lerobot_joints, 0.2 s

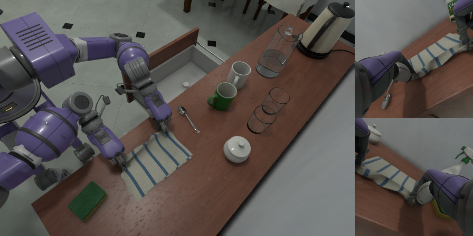R joints 128 -10 -96 103 -139 104 -68, 467 181 868, 30 2 -95, 95 -3 30, 0, tips 15 36 125, 17 50 125, 6 45 63, -10 43 55. L joints 16 62 33 133 58 -69 25, 460 355 864, 21 -4 -98, -98 3 -21, 0, tips 16 -48 124, 16 -64 125, 6 -45 63, -10 -44 56. Torso joints 280. Camera 728 101 1545, -32 41 -85, 70 71 8
{"right_j1.pos": 127.9, "right_j2.pos": -10.3, "right_j3.pos": -96.2, "right_j4.pos": 102.6, "right_j5.pos": -139.4, "right_j6.pos": 104.3, "right_j7.pos": -68.4, "right_grip.pos": 0, "right_thumb_x.pos": 14.8, "right_thumb_y.pos": 36.1, "right_thumb_z.pos": 124.6, "right_index_x.pos": 16.9, "right_index_y.pos": 50.1, "right_index_z.pos": 125.2, "right_middle_x.pos": 6.0, "right_middle_y.pos": 45.1, "right_middle_z.pos": 62.8, "right_ring_x.pos": -10.1, "right_ring_y.pos": 43.1, "right_ring_z.pos": 55.3, "left_j1.pos": 15.6, "left_j2.pos": 62.4, "left_j3.pos": 33.0, "left_j4.pos": 132.7, "left_j5.pos": 58.0, "left_j6.pos": -68.9, "left_j7.pos": 25.1, "left_grip.pos": 0, "left_thumb_x.pos": 15.9, "left_thumb_y.pos": -48.5, "left_thumb_z.pos": 123.8, "left_index_x.pos": 15.6, "left_index_y.pos": -63.8, "left_index_z.pos": 125.3, "left_middle_x.pos": 6.3, "left_middle_y.pos": -45.4, "left_middle_z.pos": 62.7, "left_ring_x.pos": -9.9, "left_ring_y.pos": -43.5, "left_ring_z.pos": 55.5, "t1.pos": 280.3}

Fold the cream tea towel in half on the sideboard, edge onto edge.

{"right_j1.pos": 127.8, "right_j2.pos": -10.2, "right_j3.pos": -96.2, "right_j4.pos": 102.6, "right_j5.pos": -139.4, "right_j6.pos": 104.3, "right_j7.pos": -68.5, "right_grip.pos": 0, "right_thumb_x.pos": 15.6, "right_thumb_y.pos": 48.9, "right_thumb_z.pos": 120.5, "right_index_x.pos": 20.1, "right_index_y.pos": 35.3, "right_index_z.pos": 119.1, "right_middle_x.pos": 6.0, "right_middle_y.pos": 45.1, "right_middle_z.pos": 62.7, "right_ring_x.pos": -10.1, "right_ring_y.pos": 42.6, "right_ring_z.pos": 55.6, "left_j1.pos": 15.7, "left_j2.pos": 62.8, "left_j3.pos": 32.8, "left_j4.pos": 132.3, "left_j5.pos": 58.4, "left_j6.pos": -69.0, "left_j7.pos": 24.9, "left_grip.pos": 0, "left_thumb_x.pos": 16.6, "left_thumb_y.pos": -58.5, "left_thumb_z.pos": 120.2, "left_index_x.pos": 17.4, "left_index_y.pos": -52.4, "left_index_z.pos": 121.7, "left_middle_x.pos": 6.3, "left_middle_y.pos": -45.1, "left_middle_z.pos": 63.1, "left_ring_x.pos": -9.9, "left_ring_y.pos": -43.6, "left_ring_z.pos": 55.5, "t1.pos": 280.4}
